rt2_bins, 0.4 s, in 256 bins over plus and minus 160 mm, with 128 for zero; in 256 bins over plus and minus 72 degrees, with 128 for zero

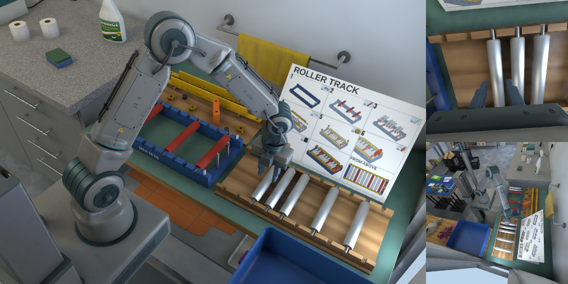R 449 -282 67, 0 0 -100, 2 -100 0, 36. Base. Camera -247 -539 912, 59 39 -70, 56 -83 1

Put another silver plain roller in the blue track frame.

0 128 128 106 128 128 128 172 128 128 128
